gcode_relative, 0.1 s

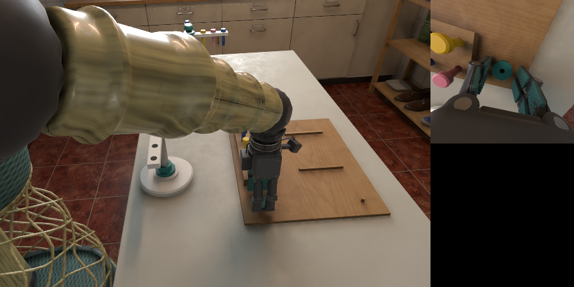R 765 -128 39, 0 -1 -100, -4 -100 1, 54. Base. Camera 624 -602 573, 6 78 -62, 99 -10 -2

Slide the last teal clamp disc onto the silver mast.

G91 G1 X0.0 Y-0.1 Z-3.4
